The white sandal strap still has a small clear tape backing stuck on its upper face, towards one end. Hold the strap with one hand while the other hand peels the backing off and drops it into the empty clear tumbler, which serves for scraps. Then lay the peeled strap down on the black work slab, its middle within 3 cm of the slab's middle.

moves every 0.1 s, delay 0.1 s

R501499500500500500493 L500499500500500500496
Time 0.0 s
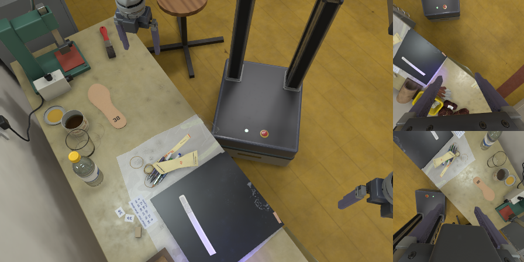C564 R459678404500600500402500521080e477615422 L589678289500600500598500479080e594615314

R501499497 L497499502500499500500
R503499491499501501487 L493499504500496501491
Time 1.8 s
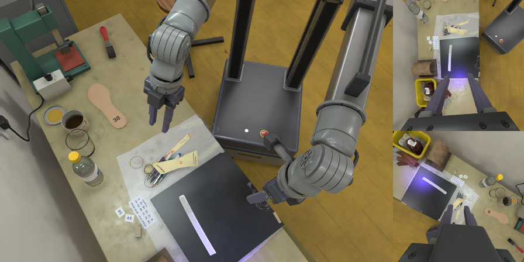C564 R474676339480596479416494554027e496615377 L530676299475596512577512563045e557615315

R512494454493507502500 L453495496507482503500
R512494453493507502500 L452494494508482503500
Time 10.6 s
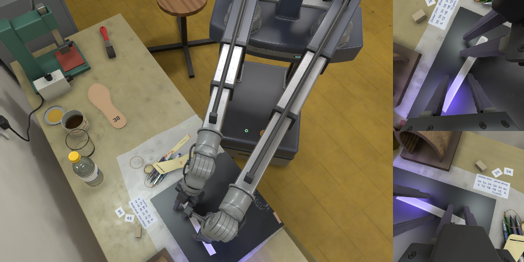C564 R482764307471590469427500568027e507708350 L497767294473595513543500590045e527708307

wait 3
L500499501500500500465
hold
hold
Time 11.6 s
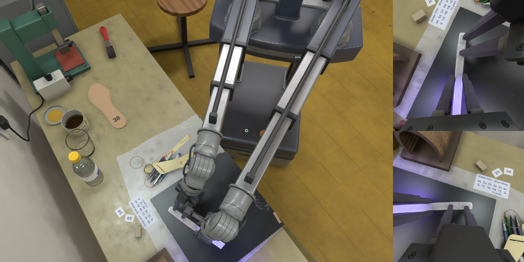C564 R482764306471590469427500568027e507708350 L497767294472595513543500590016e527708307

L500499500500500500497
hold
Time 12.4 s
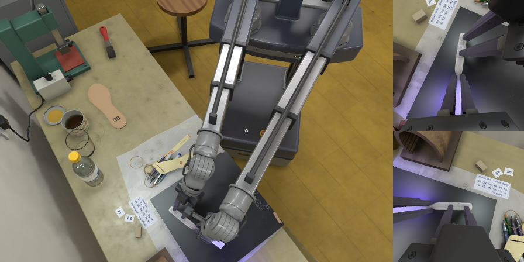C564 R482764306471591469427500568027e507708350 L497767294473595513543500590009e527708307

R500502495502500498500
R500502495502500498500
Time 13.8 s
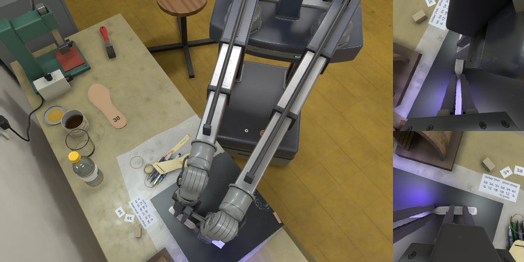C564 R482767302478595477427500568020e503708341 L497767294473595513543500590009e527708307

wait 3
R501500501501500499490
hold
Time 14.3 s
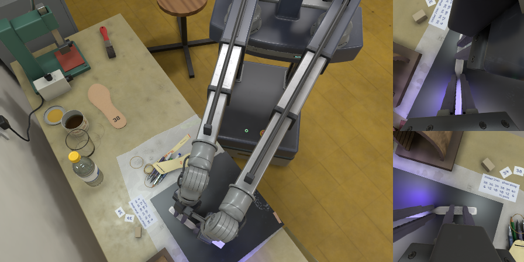C564 R482767302478595476427500568020e503708341 L497767294473595513543500590009e527708307

hold
R501500500500500500500
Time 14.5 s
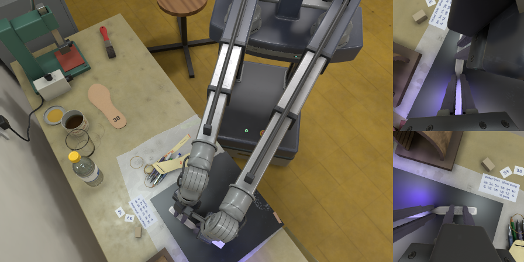C564 R482767303478595477427500568020e503708341 L497767294473595513543500590009e527708307

R500499500500500500492
R500500500500500500495
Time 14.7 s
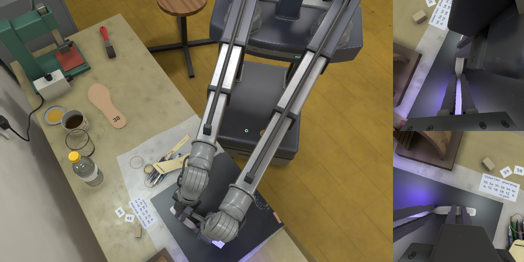C564 R482767303478595477427500568011e503708341 L497767294473595513543500590009e527708307

hold
hold
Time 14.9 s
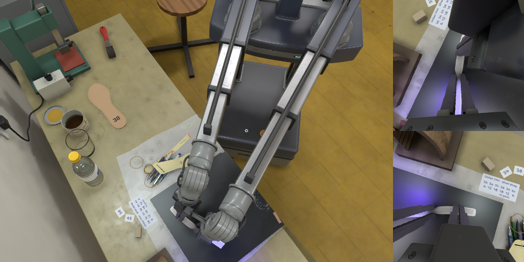C564 R482767303478595477427500568003e503708341 L497767294473595513543500590009e527708307

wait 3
R500499500
R500498500499500501500
R500497500498500502500
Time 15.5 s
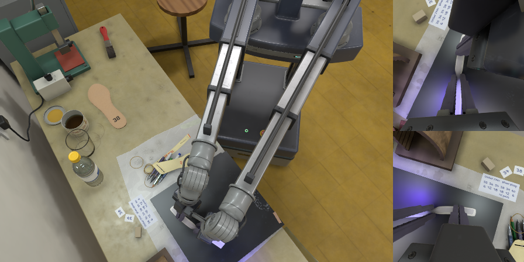C564 R482767303478595476427500568002e503708341 L497767294473595513543500590009e527708307

R498495502496500504500
R495492505494500506500
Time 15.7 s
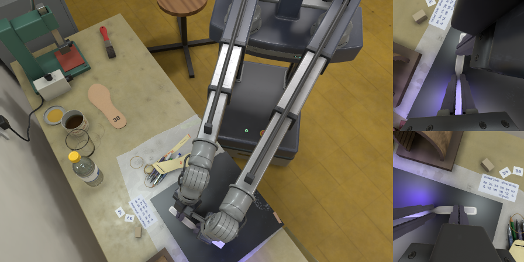C564 R482767303477594475426500568002e504708342 L497767294472595513543500590009e527708307

R490490509492500507500
R487489510492500507500
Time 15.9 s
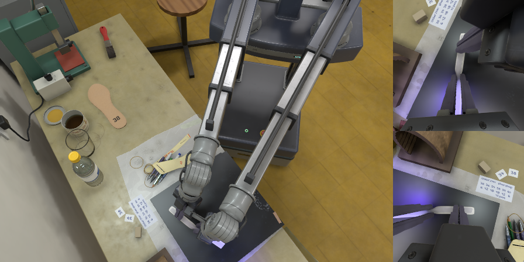C564 R481765304473592471427500568002e505708345 L497767294472595513543500590009e527708307

R488491510494500505500
R492493507496500504500
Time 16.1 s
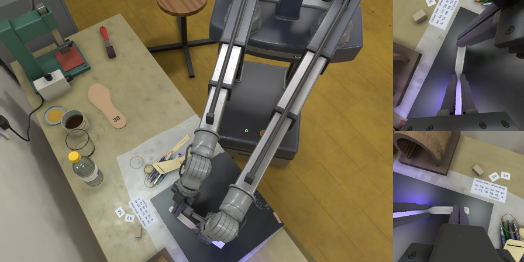C564 R478763306469589466427500568002e505708350 L497767294472595513543500590009e527708307

R495496504
hold
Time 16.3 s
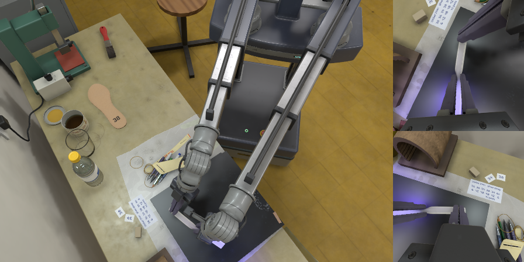C564 R477762307467587464426500568002e505708353 L497767294472595513543500590009e527708307

hold
hold
hold
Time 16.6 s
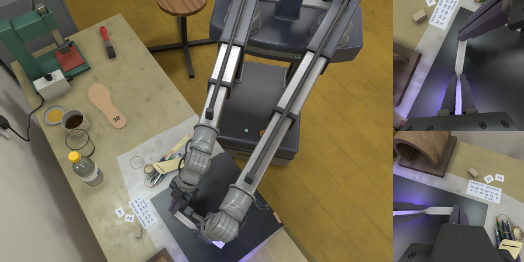C564 R477762307467587464427500568002e505708354 L497767294472595513543500590009e527708307

hold
R501497500 L500497500
R501492500e500493501 L500492500e500493500
R501484501e500485501 L500484501e500485500
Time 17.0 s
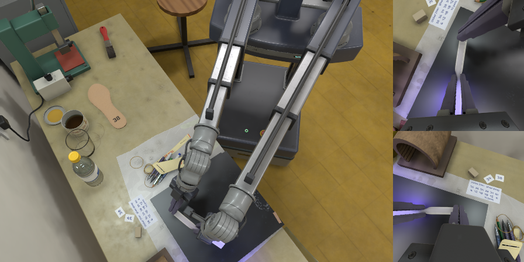C564 R477762307467587464427500568002e505707354 L497767294473595513543500590009e527707307

R500475501e500479502 L501475501e501479500
R500469501e502475503 L501469501e503475499
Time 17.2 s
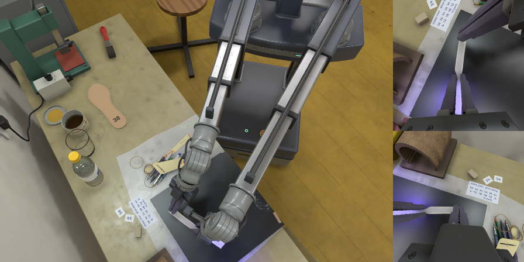C564 R477759307467587464427500568002e505705354 L497764294473595513543500590009e527705307

R500466501e503475504 L501466500e504475498
R501467501e503475504 L500466501e503475499
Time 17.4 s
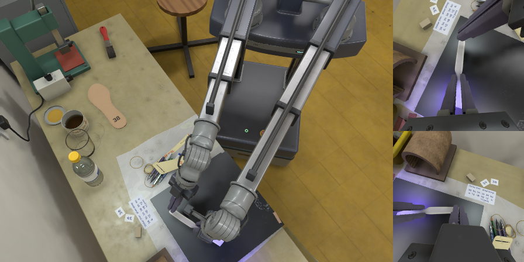C564 R476754307466587464427500568002e505700354 L497759294472595513543500590009e527700307

R501468501e501475502 L500467501e501475500
R501469500e500475501 L500468501e500475500
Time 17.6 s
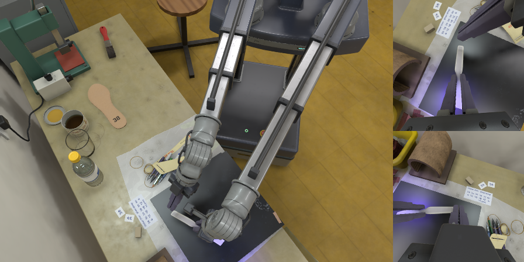C564 R477748307465586463427500568002e505695355 L497754294471595514543500590009e528695307

R501469500e500475500 L501469501e500475500
R501470500e500475500 L501469501e500475500
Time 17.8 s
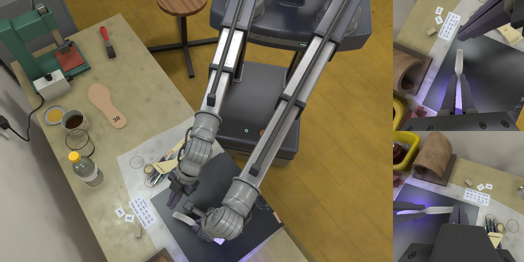C564 R477743307465586463427500568002e505690355 L497749294471595514543500590009e528690307

R500471501e499475500 L501470501e500475500
R500476501e497475497 L500475500e497475501
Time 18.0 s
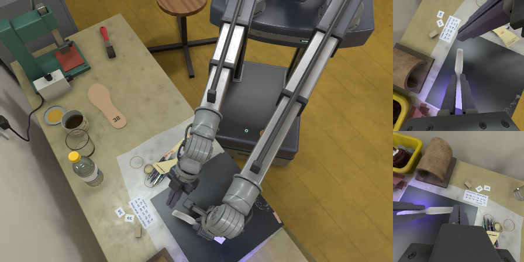C564 R477738307466586463427500568002e505685354 L497744294471595514543500590009e528685307

R500483501e497483498 L500483500e497483501
hold
